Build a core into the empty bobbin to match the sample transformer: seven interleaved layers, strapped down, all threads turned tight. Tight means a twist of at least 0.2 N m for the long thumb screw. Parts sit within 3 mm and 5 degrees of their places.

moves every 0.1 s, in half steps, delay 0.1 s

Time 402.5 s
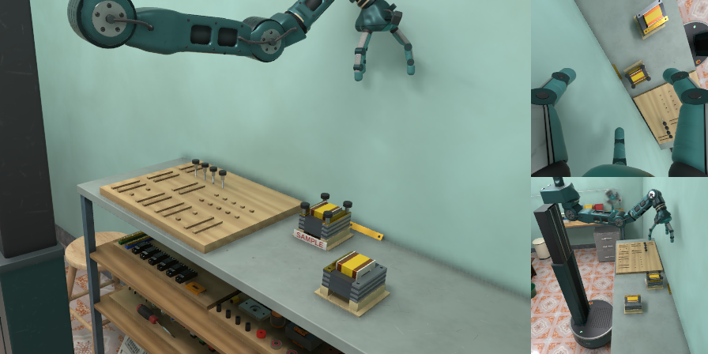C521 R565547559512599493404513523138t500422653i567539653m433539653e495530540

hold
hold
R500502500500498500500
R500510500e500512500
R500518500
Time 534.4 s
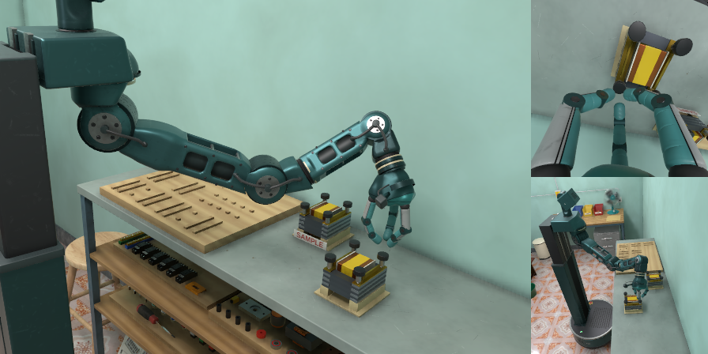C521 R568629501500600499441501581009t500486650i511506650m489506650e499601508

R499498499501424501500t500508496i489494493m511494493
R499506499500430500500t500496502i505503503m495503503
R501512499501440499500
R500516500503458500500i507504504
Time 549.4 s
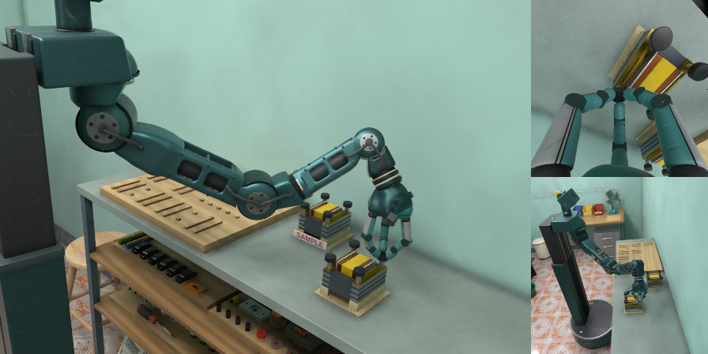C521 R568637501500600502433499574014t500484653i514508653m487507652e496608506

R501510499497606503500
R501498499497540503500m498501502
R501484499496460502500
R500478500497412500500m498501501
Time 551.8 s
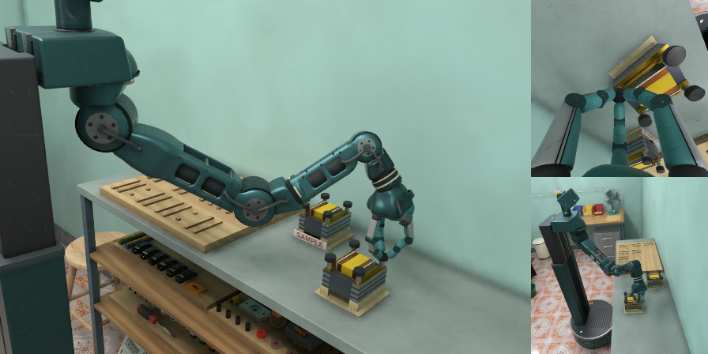C521 R568637501500600501414500551016t500483652i514508652m486508653e495611503

R501510499499588501500
R501508499499542501500m500500499
hold
Rm501499499
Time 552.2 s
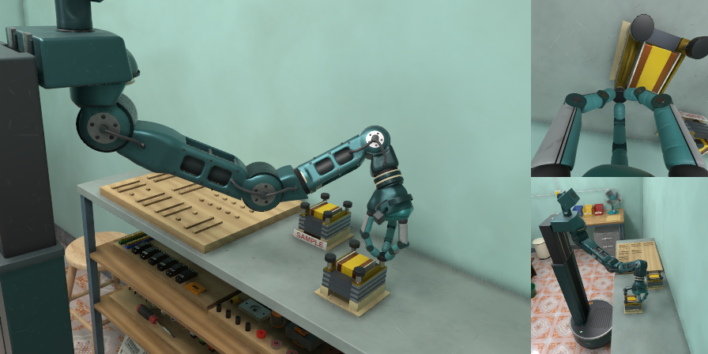C521 R568637501501600501448500585016t500484652i514508653m485508653e498604507

hold
R500508500499520501500
R500508500499544501500m502499500
R500508500499558501500
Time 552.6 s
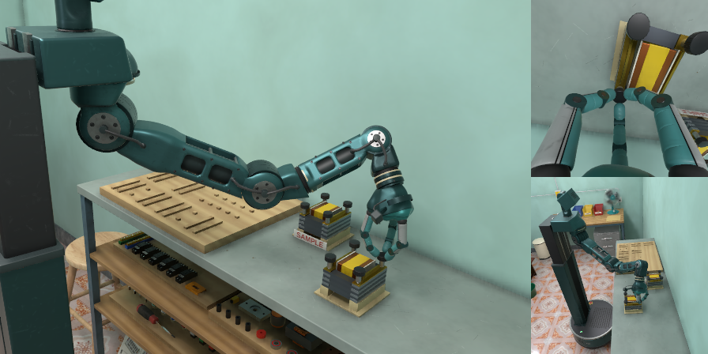C521 R568637501501600501456500590016t500484652i515508653m485508652e499603508

R500508500499560501500
R500498500499516501500
R500484500499452501500i498499499
R500478500499410501500
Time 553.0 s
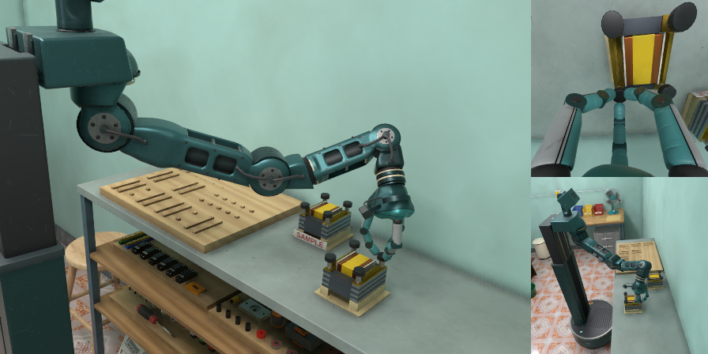C521 R569636501500600501474500597016t500484653i515508653m486508653e502595509

R496482499499394501500
R496500499500384500500i500500501m499500500
R498522496500380500500i501500501
R500530497500418500500
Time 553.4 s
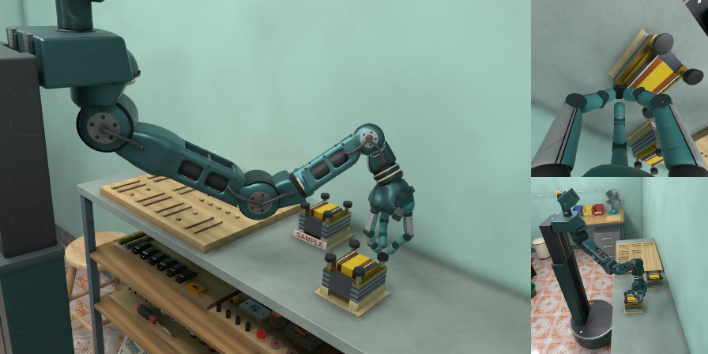C521 R568634501500600500413500549014t500484652i513508652m487508652e497608505

R501520499500508500500
R500512500501584501500
R500512500501618501500
R501512501499620501500
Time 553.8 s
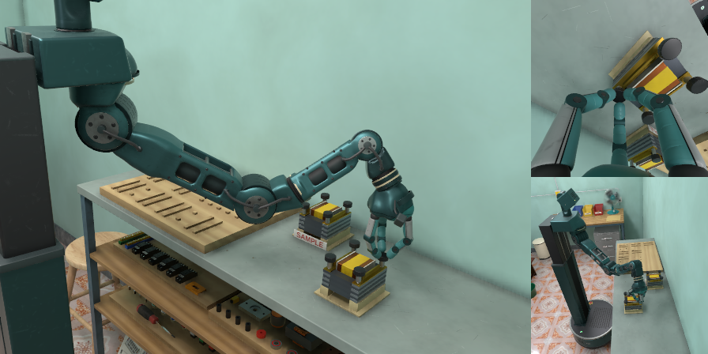C521 R568637501500600501421499561014t500484652i514508653m487507651e496610504

R500510500497614503500i500500499m499501502
R501508499497596503500
R501496499497524503500m498501502
R500482497499450501500
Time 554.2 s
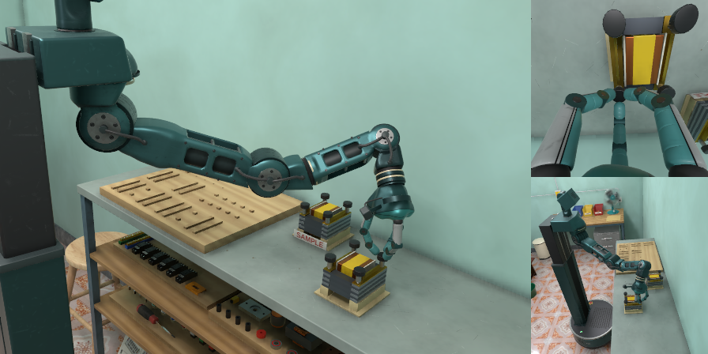C521 R568636501500600501480499598014t500484652i514508652m487507652e501596509

R499478499500406500500
R496486499499390499500
R497506497499384499500m500500499
R500526497499382499500
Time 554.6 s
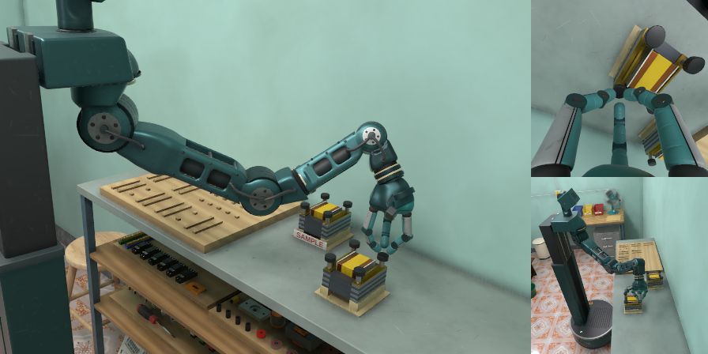C521 R568634501500600501422500562015t500484652i514508652m486508653e498606506

R501528499500442500500
R500516500500536500500i500500501
R499510501501600501500
R500510500500620503500m501500501
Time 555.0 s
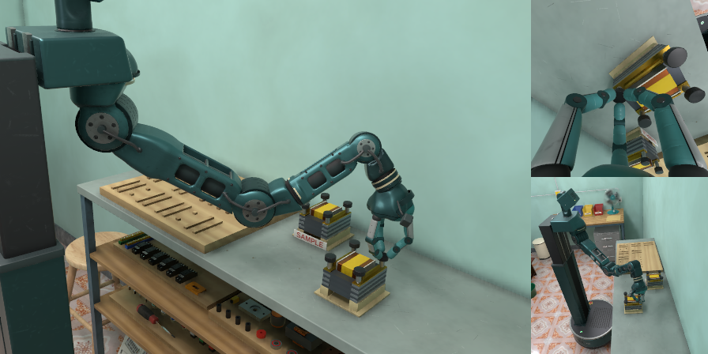C521 R568637501501600501413500549015t500484652i514508652m486508652e495612503

R500510500500618503500
R500508500499612501500
R500504500497578503500t500499500
R500490500497500503500
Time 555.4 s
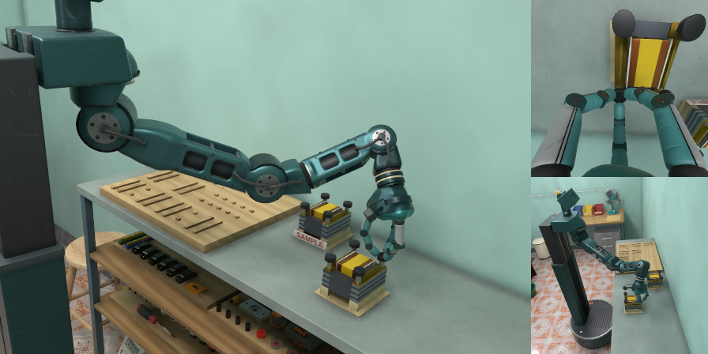C521 R568637501501600501475499597016t500484652i515509653m486508653e500599508

R500478500499434501500i498499500
R499480499499400499500i499499499
R497490497499386499500t500501500
R497512497500382500500
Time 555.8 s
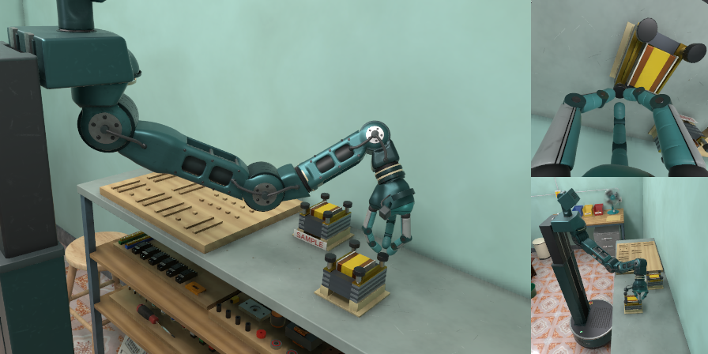C521 R569634501500600501432500573015t500483652i513508653m486508653e499604507

R500530497500392500500
R500526497500470500500
R500512500500560500500
R499512501500608503500
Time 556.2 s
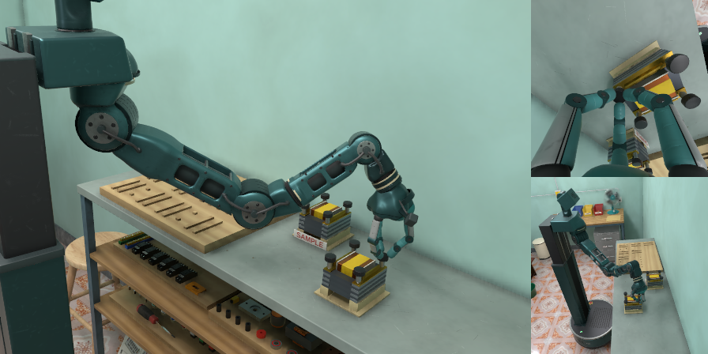C521 R568637501500600501407500537015t500484652i513508652m486508653e495612502

R501510501499620501500i501500501
R500510500499618501500
R500510500499612501500
R501500499497556503500m499500500
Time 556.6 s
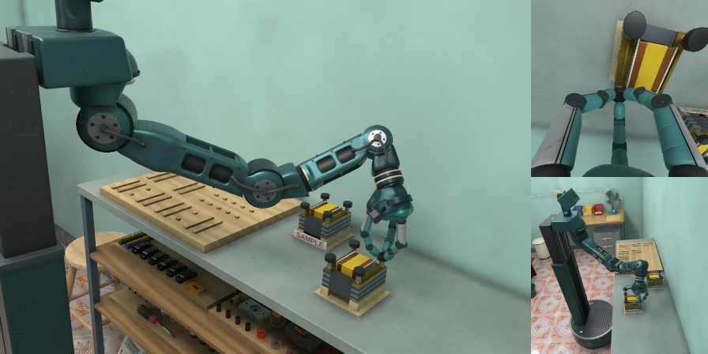C521 R568637501501600501464499593015t500484652i514508652m487508652e499602508

R500486500497474503500
R500478500499418501500
R497482497499394499500
R497496497499386499500
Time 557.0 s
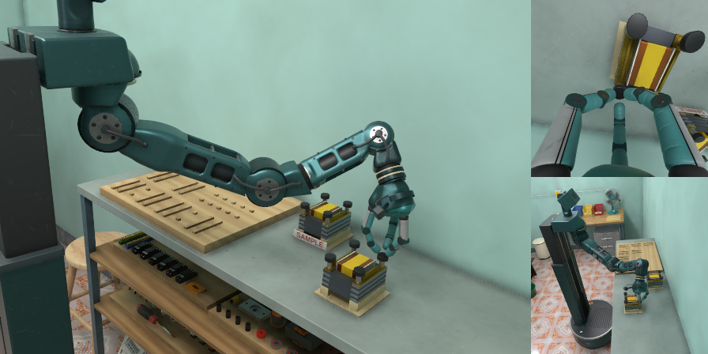C521 R569634501500600501443499582015t500484652i514508653m486508652e500601508

R497520497500382500500
R500530497500410500500
R501522499500498500500
R500510500500564500500
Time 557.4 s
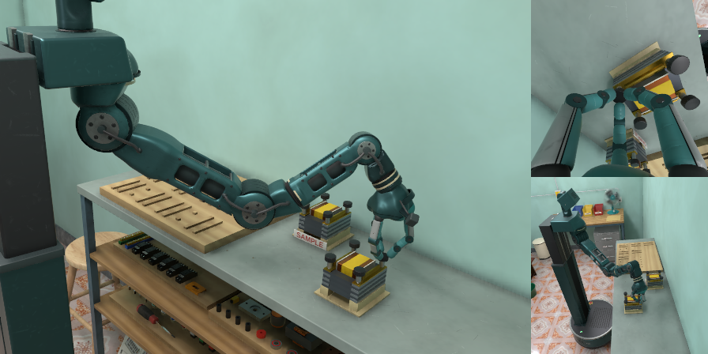C521 R568637501500600500404500527015t500485652i514508653m486508652e495612502

R500510500500556500500t500499500
R500510500499524501500
R500508500i499499499
Rt500499501m501500501
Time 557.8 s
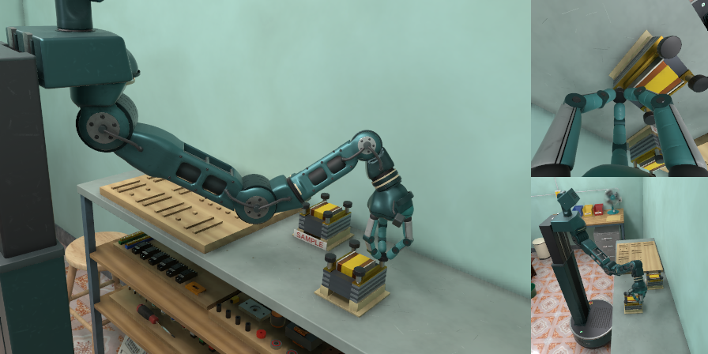C521 R568637501501600500417501555016t500484652i515508653m486508652e495610505

R500508500501516501500
R500508500501560501500
R500510500500600503500i498499499
R500510500497612503500
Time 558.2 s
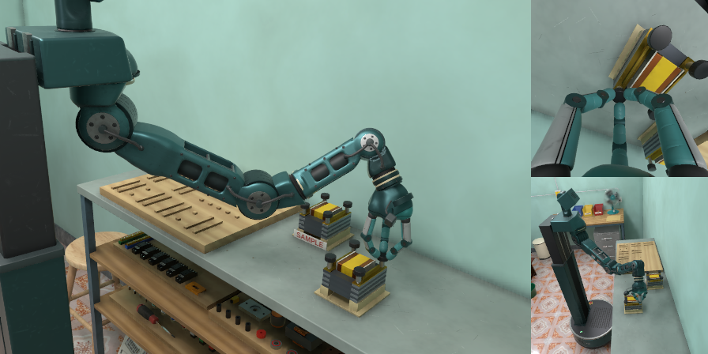C521 R568637501501600501435499576016t500483653i514508652m486508653e496608506

R500508500497600503500t500501500
R500496500499532501500i498499500
R500482500499456501500
R499478499499408501500
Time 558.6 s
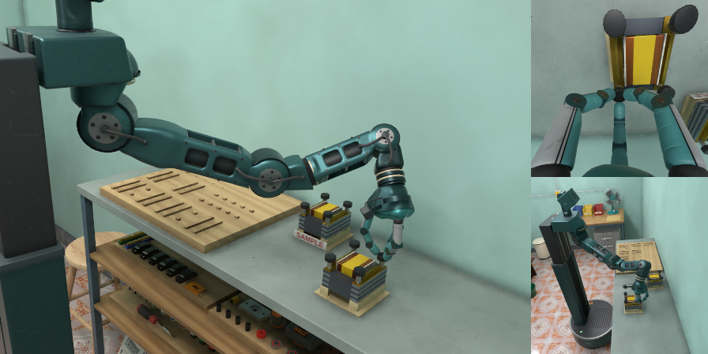C521 R568636501500600501471499596015t500484653i513508652m486508653e501596509

R497484497499390499500i501500500m500500499
R497504497499384499500
R500526497500382500500
R501530499500434500500
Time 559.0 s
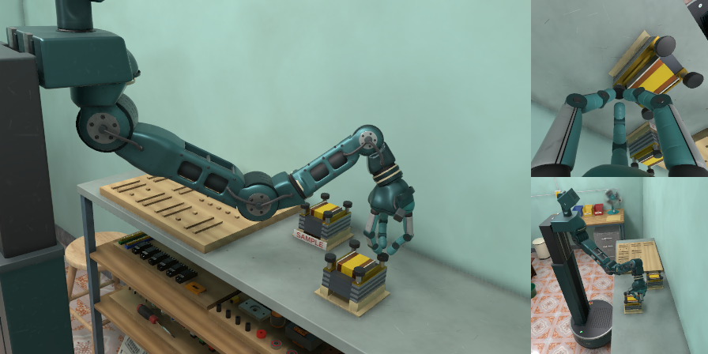C521 R568635501500600500411500546014t500484653i513508652m487508652e496609505

R500518497500526500500
R499512501501594501500
R501510501500618503500m500500501
R501510501499620501500
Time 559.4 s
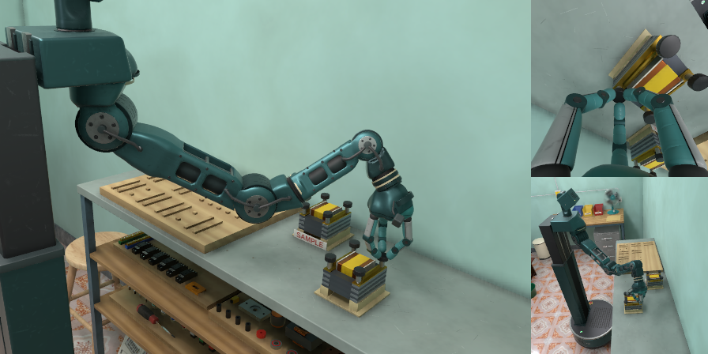C521 R568637501501600501424500565015t500484653i514508652m487508652e496610505

R500510500499614501500i500500501
R499504499499584501500
R500492500497508503500
R500480500497438503500m500500501
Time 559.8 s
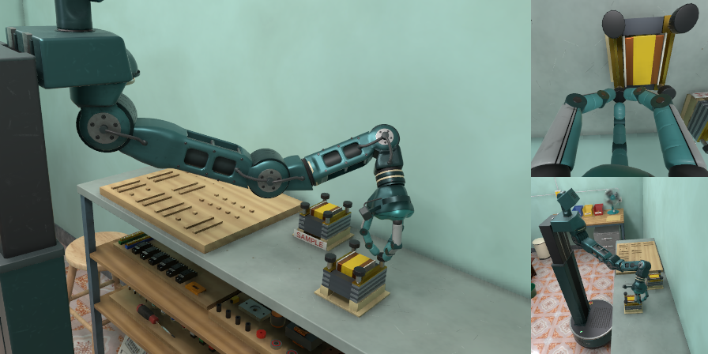C521 R568636501501600501479499598015t500484653i514508653m486508653e501596508

R499480499499400501500
R497488497499388499500m500500499
R497510497499382499500i500500499m500500499
R499530499500388500500
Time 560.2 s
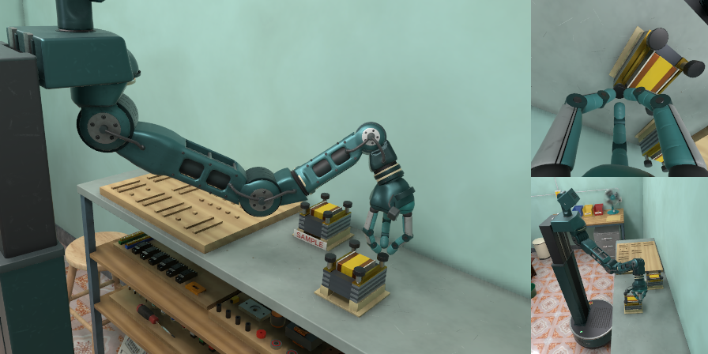C521 R568634501500600500419500559015t500484653i514508653m486508653e497606506

R501528499500460500500
R501512499500552500500
R499510501501606501500t500499500
R499510501501620501500
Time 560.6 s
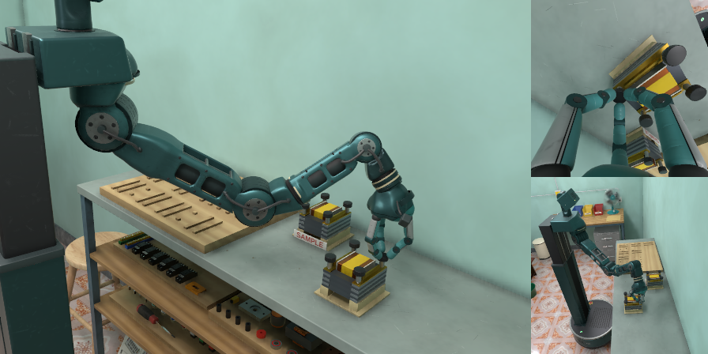C521 R568637501500600500415500552016t500485652i514508652m486508652e495611504

R500508500500618503500
R500508500497612503500i499499501m501499501
R500500500
R500486500497484500500
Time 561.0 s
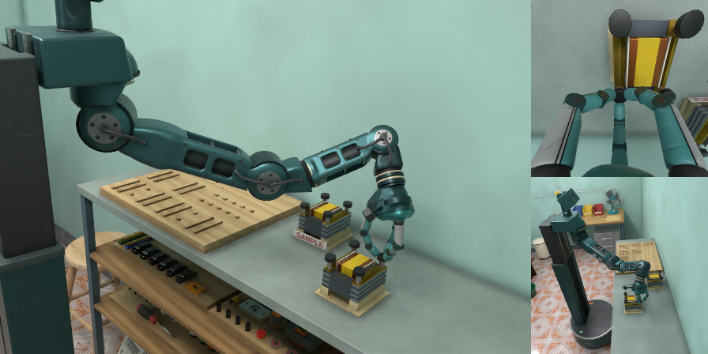C521 R568637501500600501478499597016t500484652i515509653m486508653e501598508

R500476500499422501500
R497482497499396501500m501500499
R497494497500386500500i500500499m500500499
R497518497500382500500
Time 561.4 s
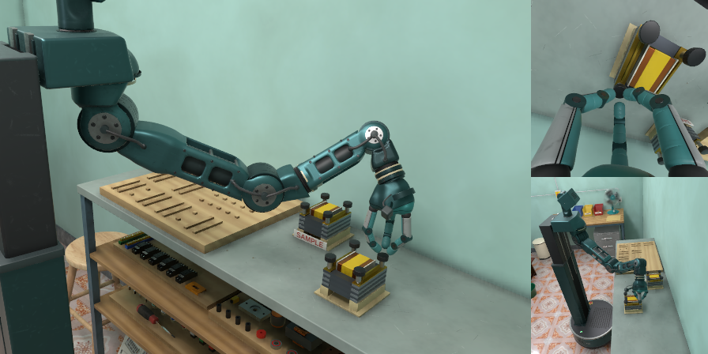C521 R568634501500600500429499570014t500484652i513508653m487508653e498604507

R499530499499402499500
R501524499500488500500
R500512500501574501500
R500512500501614501500
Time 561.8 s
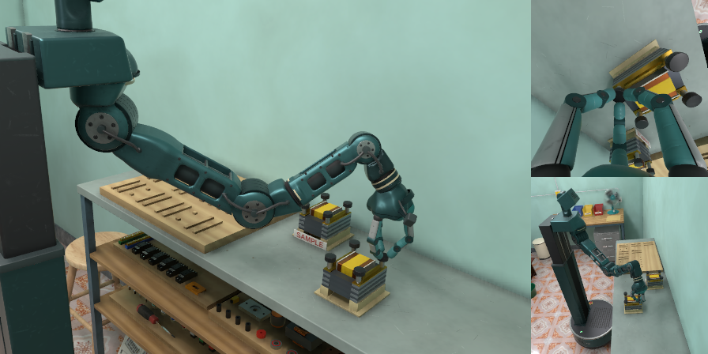C521 R568637501500600500408500540014t500484652i514508652m487508651e495612503

R501510501499620501500m499501501
R501510499499616501500m498501502
R501508499499604501500t500501500
R500498497497540503500m498501502
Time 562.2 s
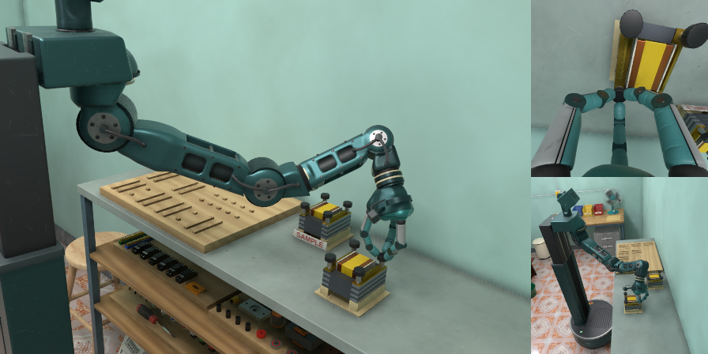C521 R568637501501600502467499595015t500484652i514508652m487507652e499601508

R499484499497462503500i500500501m498501502
R500476500497412500500
R499482499499392499500m501500499
R497502497500384500500i499500499
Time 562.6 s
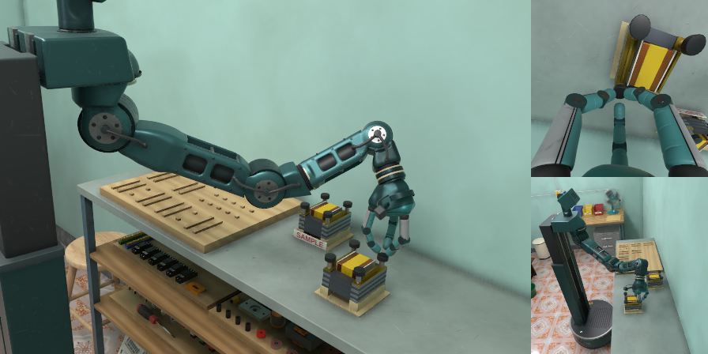C521 R569634501500600500440500580016t500485652i514508653m485509654e499602508

R497524497500380500500
R500530497500424500500
R501520499500518500500
R500510500500568500500t500499500
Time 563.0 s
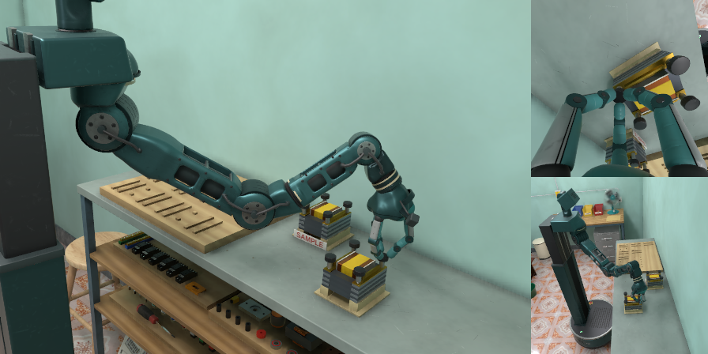C521 R568637501500600500404500529015t500485652i514508652m486508652e494612502

R501510501499550501500
R500510500499518501500i500500501
Rt500499501
R500508500
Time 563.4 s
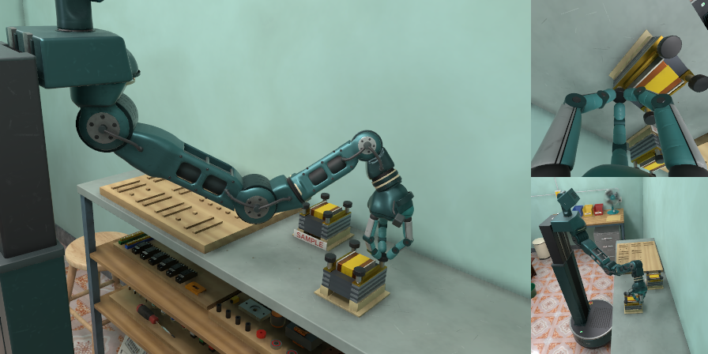C521 R568637501501600500417501555015t500485652i514508652m486508652e495610505

R500508500500524503500
R500510500500570503500m501499501
R500510500500604503500
R501510501499612501500
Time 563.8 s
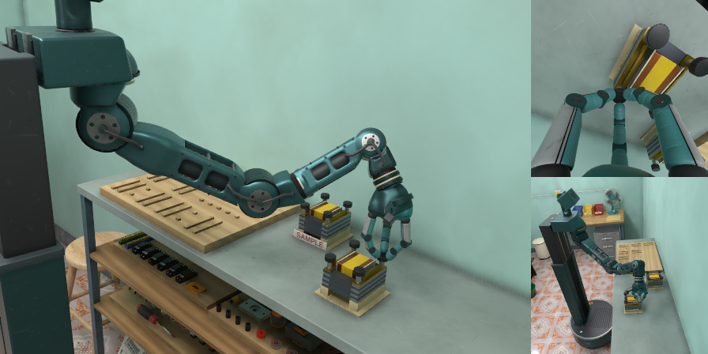C521 R568637501500600501438500579015t500484653i514508653m486508653e497607506

R500506500499590501500
R500494500499516501500
R500480500499444501500
R499478499497404500500
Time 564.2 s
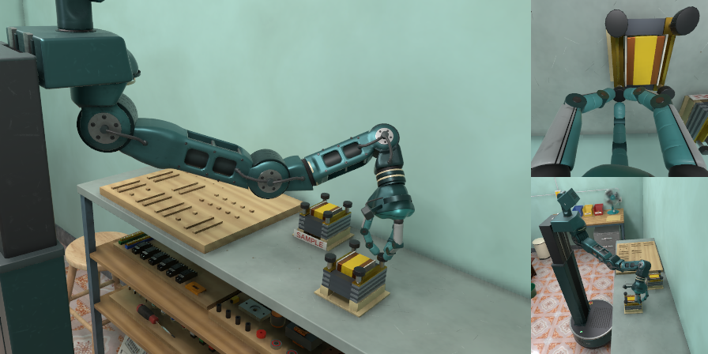C521 R569636501500600501468499595015t500483653i514508653m486508653e501597509

R497488497499388499500i500500499m500500499
R497510497500382500500
R500528497500384500500
R501528499500452500500
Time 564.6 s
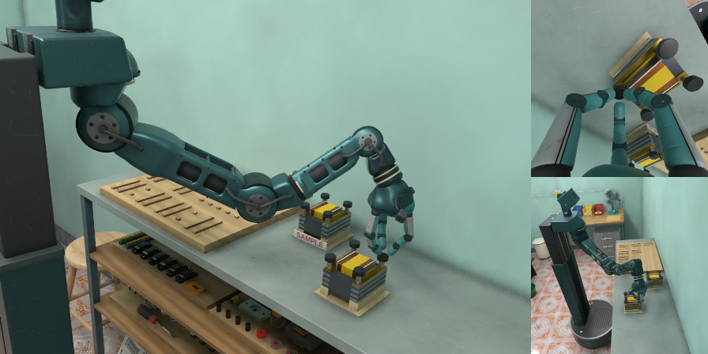C521 R568635501500600500409500541015t500484653i514508652m487508652e496609504

R500514500500546500500
R500512500500602503500
R500510500499620501500t500501499m499500501
R500510500499618501500
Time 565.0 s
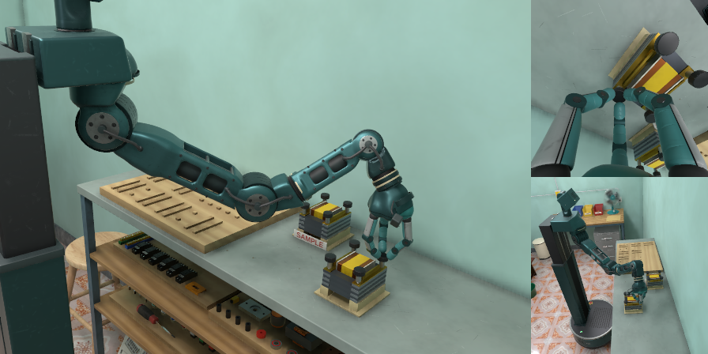C521 R568637501500600501426499568015t500483653i514508652m487508651e496609505

R501510499499612501500i500500501
R500502497499572501500t500502500m498501502
R499488499497492503500
R500478500497428503500t500502500
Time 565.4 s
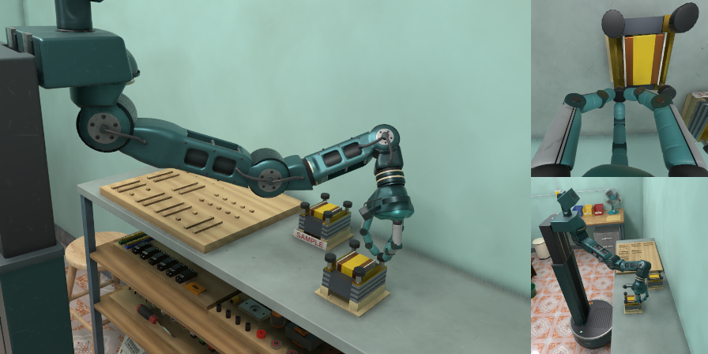C521 R568637501501600501478499597016t500484652i514508653m486508653e501596509

R499480499497398500500t500501500
R497494497499386499500t500499500m501500499
R497516497500382500500
R500530497500398500500
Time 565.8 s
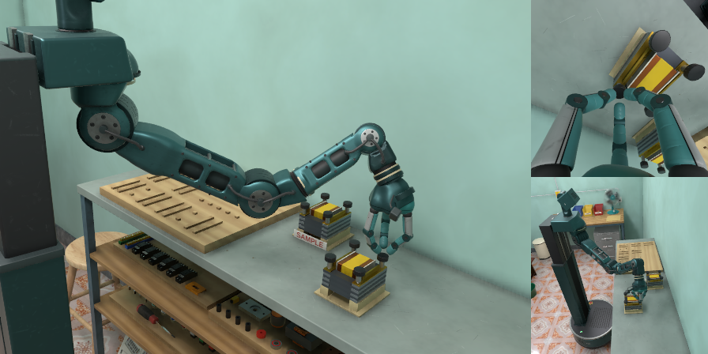C521 R568634501500600500416500555015t500485652i514508653m486508653e497607506

R501524499500478500500
R500512500500566500500
R499510501501612501500i499500499
R501510501500620503500m500500501
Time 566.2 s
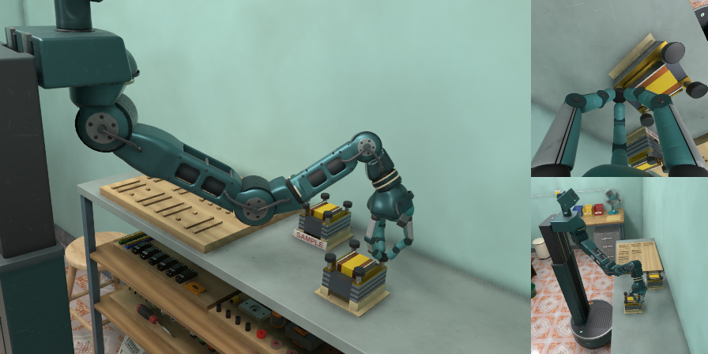C521 R568637501500600501417500556016t500484653i514508653m486508652e495611504

R500510500499616501500
R500508500499608501500t500501500
R500498500499548501500
R500484500496468502500i498499499
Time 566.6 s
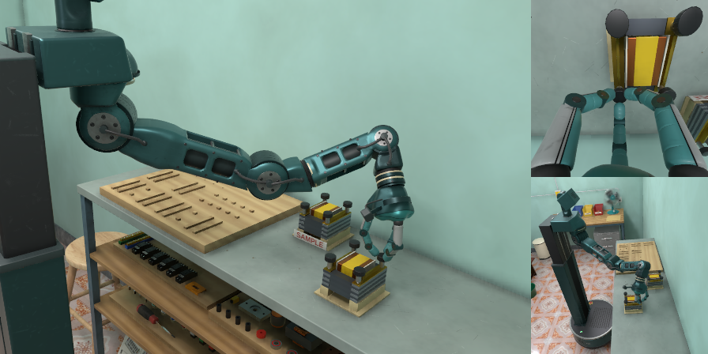C521 R568637501501600502479499598016t500484652i515509653m486508653e501598508

R500476500497416500500
R497482500499394501500i499500500
R497500497499384501500
R498522496500380500500
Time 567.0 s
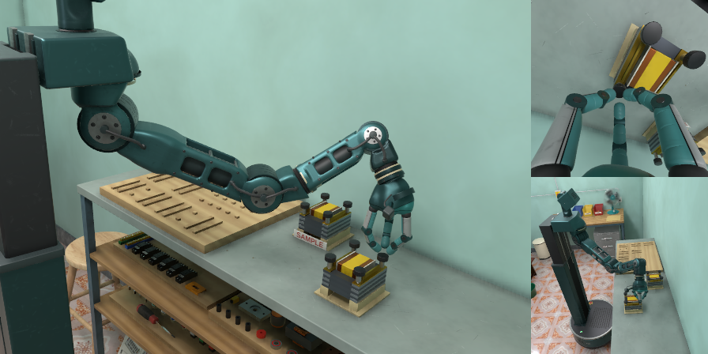C521 R568634501499600500426499567015t500484652i513508652m486508653e498605507

R500530497501418499500
R500520497500508500500
R499510499501584501500
R499510501501616501500
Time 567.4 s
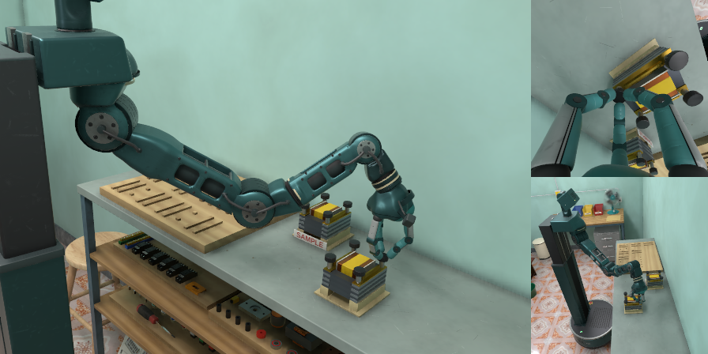C521 R568637501500600501410500543015t500484653i514508652m486508652e495612503

R501510501499620501500
R501510501497616503500
R500506500497596503500
R500494500499524501500t500499500
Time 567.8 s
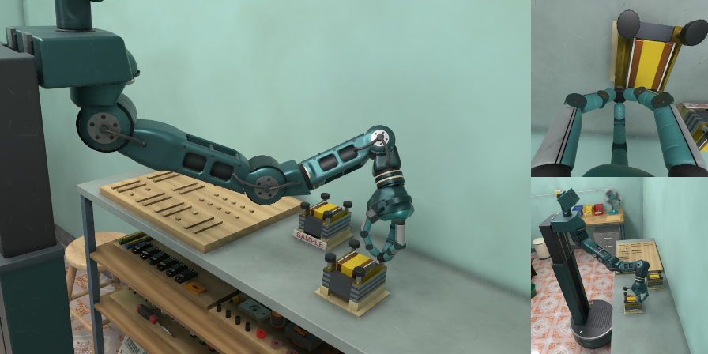C521 R568637501500600501471499596015t500484652i514508652m486508653e500600508

R500480500499450501500
R499478499497406500500
R497486497499390499500
R497506497500384500500
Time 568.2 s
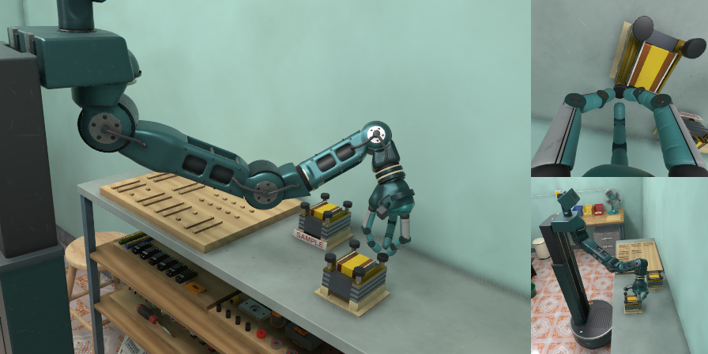C521 R569634501500600500437500577015t500483652i514508652m486508653e499603508

R500526497500382500500t500501500
R501530499500442500500
R500516500500536500500
R500510500500568500500
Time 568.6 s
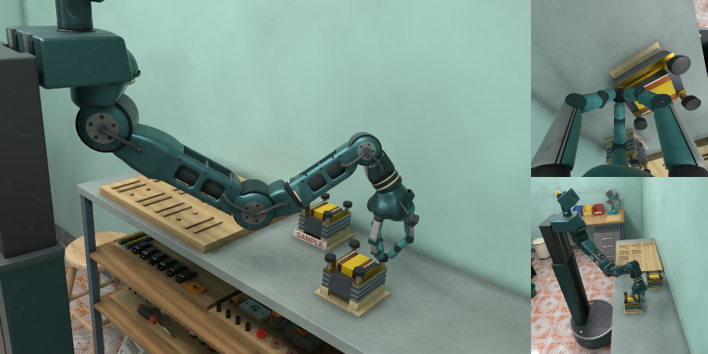C521 R568637501500600500405500532015t500484652i514508652m486508653e494612502

R500510500500542500500
hold
hold
R500508500500550503500m501499499
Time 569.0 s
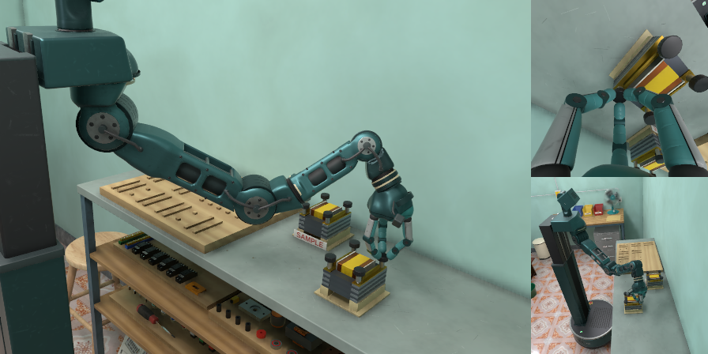C521 R568637501501600501417501556015t500484652i514508652m486508653e495611505

R500510500500598503500
R501510501500614503500i500500501
R500508500499608501500
R500498500497550503500
